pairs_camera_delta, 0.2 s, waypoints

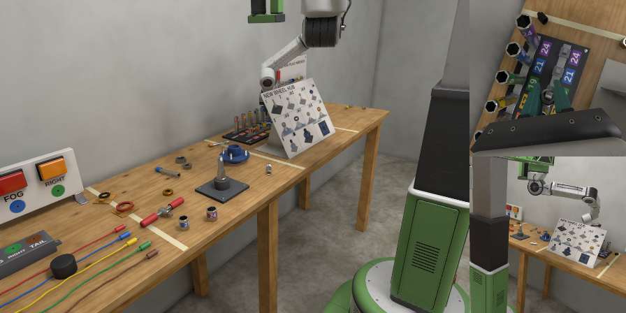R 188 -234 1714, 15 62 77, 98 4 -22, 25. Base. Camera 567, -5 -92 -40

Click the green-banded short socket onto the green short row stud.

position x=+4 y=+22 z=+12 rotation rx=+0.1 ry=+0.0 rz=+0.1 grip=-25 | base forward=+0 left=+0 turn_left=+0.0
